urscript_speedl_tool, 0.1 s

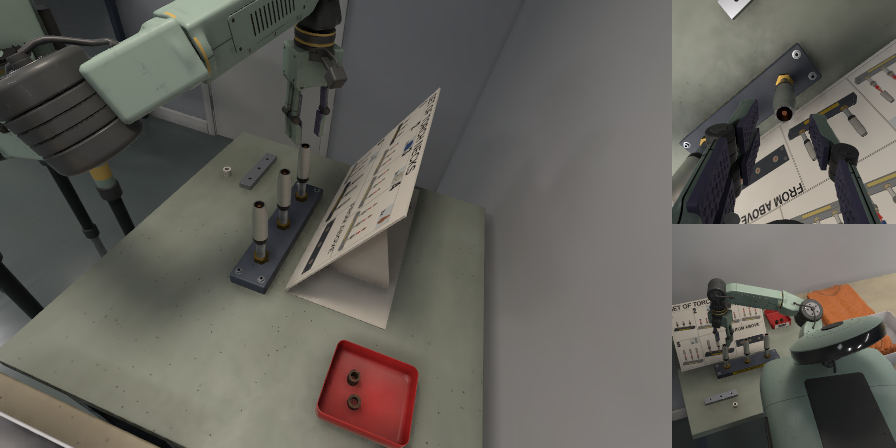R -11 326 561, 0 100 0, 85 0 53, 42. Base. Camera 526, 10 71 70, 99 -14 0

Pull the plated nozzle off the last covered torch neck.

speedl(in_tool([-0.001, 0.000, 0.110, 0.00, 0.00, 0.00]), a=5)
rq_move(165)
set_base([0.000, 0.000, 0.00])
